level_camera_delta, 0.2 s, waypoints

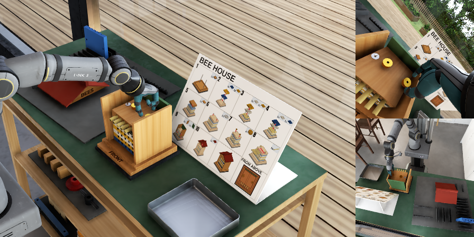R -84 935 1274, -1 100 0, 76 0 65, 21, tips 12 16 104, 13 63 105, 5 37 62. Base. Camera 1131, 0 60 80, 100 -1 0

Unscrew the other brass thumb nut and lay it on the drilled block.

R501502500500500500501t500500500i500499500m500500500 B500500500
